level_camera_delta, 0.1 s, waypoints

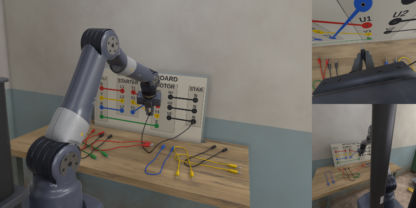R -11 351 1191, 6 87 50, 99 0 -12, 12. Base. Camera 503, 1 25 97, 100 -5 0

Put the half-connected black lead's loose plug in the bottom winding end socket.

R541477492500523499488 B500500500
